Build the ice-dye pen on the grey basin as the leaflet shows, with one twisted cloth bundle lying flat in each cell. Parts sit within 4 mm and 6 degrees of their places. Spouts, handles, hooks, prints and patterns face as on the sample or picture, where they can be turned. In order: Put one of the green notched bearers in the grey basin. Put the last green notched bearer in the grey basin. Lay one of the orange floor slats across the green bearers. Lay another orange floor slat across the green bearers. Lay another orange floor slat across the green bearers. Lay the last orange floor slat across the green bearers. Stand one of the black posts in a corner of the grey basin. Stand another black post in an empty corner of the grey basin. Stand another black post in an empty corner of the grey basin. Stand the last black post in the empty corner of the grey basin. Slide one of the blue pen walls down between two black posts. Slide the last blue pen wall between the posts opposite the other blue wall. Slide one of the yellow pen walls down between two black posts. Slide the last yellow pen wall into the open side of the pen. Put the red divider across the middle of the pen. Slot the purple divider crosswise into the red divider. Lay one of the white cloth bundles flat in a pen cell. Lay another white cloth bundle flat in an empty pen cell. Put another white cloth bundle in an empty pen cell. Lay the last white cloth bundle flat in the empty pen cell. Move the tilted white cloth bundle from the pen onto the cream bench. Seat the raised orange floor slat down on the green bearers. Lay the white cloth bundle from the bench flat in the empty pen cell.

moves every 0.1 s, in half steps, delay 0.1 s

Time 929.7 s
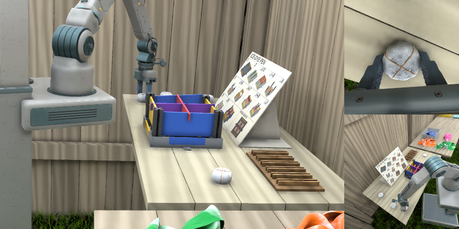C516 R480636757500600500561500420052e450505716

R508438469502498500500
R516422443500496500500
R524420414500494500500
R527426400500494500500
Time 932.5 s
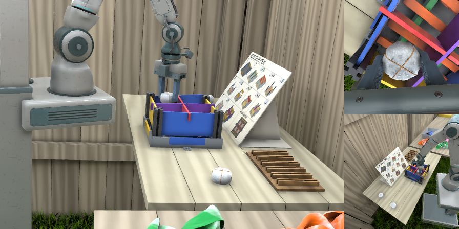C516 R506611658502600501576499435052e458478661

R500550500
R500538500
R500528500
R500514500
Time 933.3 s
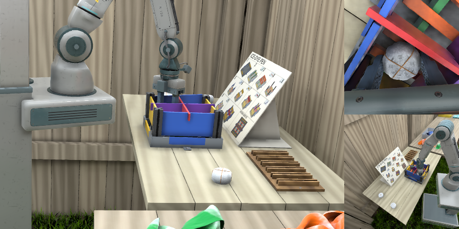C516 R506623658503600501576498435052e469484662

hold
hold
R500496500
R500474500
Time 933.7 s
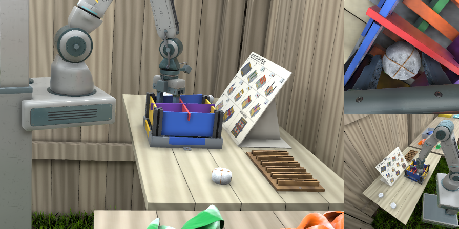C516 R506623658503600501576498435059e469484662

R500446500
R500412500
R500394504
R499398520
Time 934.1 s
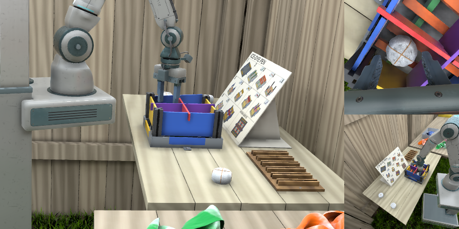C516 R506610658503600501576498435059e460479661

R499418544500502502519
R500450582498502502500
R502476614498502502500
R499500632498504502500
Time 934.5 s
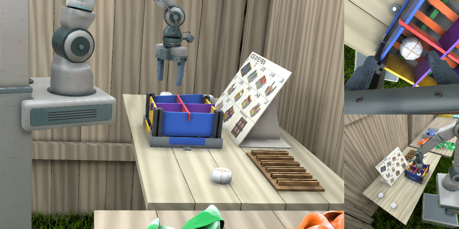C516 R506596670502600500575499434078e445474658

R500512634500504500500
R497520633500504500500
R497522633502504500500
R500524634502504500500
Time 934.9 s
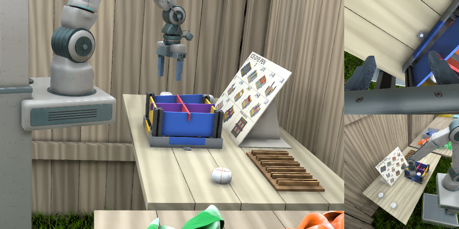C516 R506598696502600500573499432078e448476669

R499526632502504500500
R499530632500504500500e518540585
R499534630500504502500e516546587
R499536630500504502500
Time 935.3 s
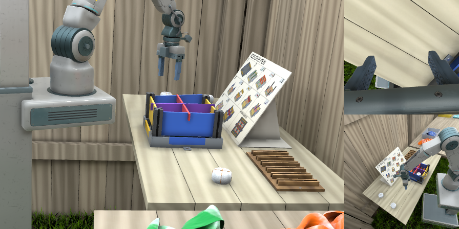C516 R505604723501600500571499430078e453483684

R501538628502504500500
R501542626502504500500
R499548626502504500500
R499554622500504500500
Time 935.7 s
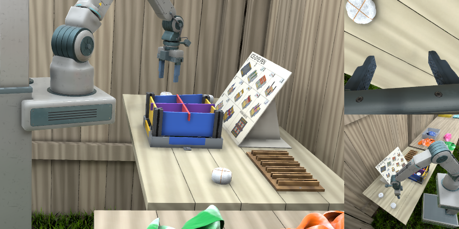C516 R505612749500600500569500428078e456494701

R500556612
R500554584502502500500
R502546554502502500500
R502528526
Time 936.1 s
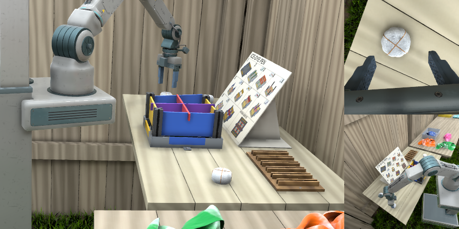C516 R505623769500600500568500427078e458509716

hold
hold
hold
hold
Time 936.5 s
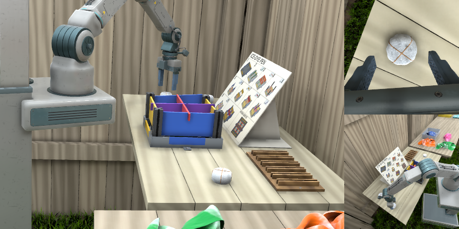C516 R505625771500600500568500426078e459513718

R500522500500508500500
R500544498500512500500
R500558498500510500500
R500548500
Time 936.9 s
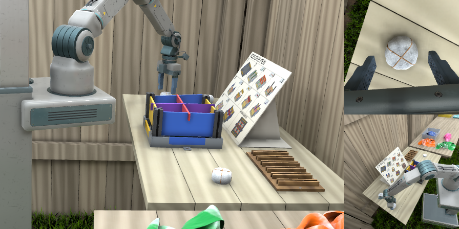C516 R505630771500600500564500423078e460515720

R500530500
hold
hold
hold
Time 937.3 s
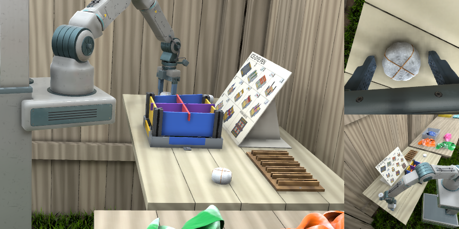C516 R505636771500600500563500422078e461519721

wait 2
R500500498500500500460
R500500498500500500460
R500500500500500500460
R500500500500500500490
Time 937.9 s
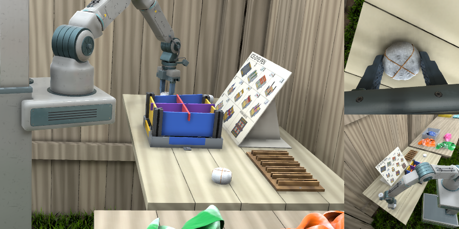C516 R505636771500600500563500422052e461519721

R500484500500500500490
R500458496500500500490
R504432476
R512416443500498500500
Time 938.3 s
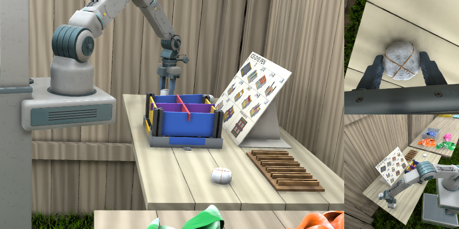C516 R505631771500600500563500422052e460517720

R522416408500496500500
R526426386500494500500e495420428
R527442376500494500500
R527452372500494500500
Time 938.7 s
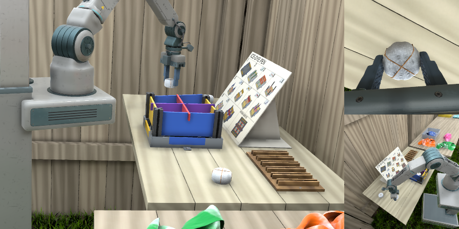C516 R509615752501600501565500424052e459502708

R529460368500492498500
R529466366500492498500
R528470364498494500500
R530474363498494500500
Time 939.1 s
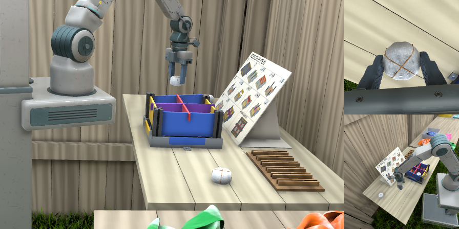C516 R515608726502600502569500428052e460490692

R530476363500494500500
R529478366500494498500
R530480363500494498500
R530484363500492498500
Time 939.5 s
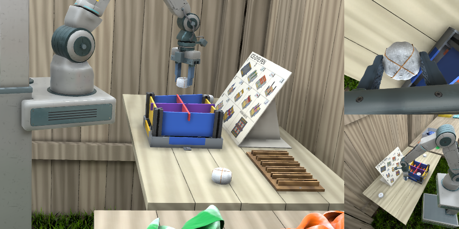C516 R521603699503600501572499431052e461483677

R530490363500494500500
R529494368500494500500
R526504384500496500500
R520516412
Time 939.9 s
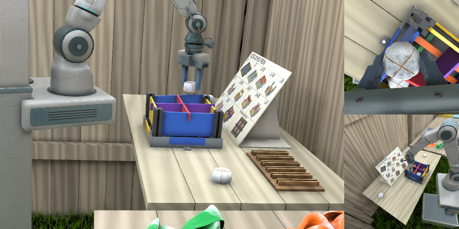C516 R527601672503600502575499434052e462481665

R512520447500498500500
R504512478
hold
hold
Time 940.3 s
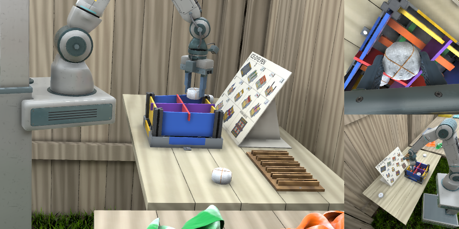C516 R529604662503600502576499435052e466482660

hold
R500508498
R498518498498502502500
R498532498e521514515
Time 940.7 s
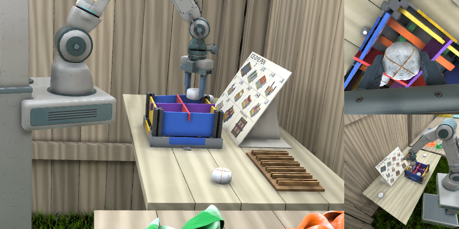C516 R528605662503600502576499435052e467482661

R500542500
R500552500
R500554500
R500550502
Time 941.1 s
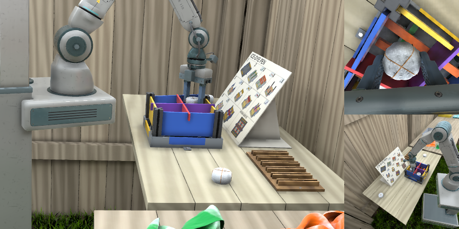C516 R528614662502600501575499434052e472485663

R500542500
R500532500
R500524500
R500514500
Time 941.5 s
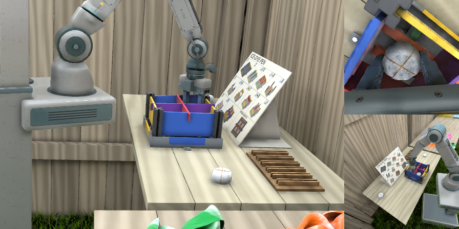C516 R528622662502600501575499434052e478490663

hold
hold
R500502500500500500510
R500502500500500500507
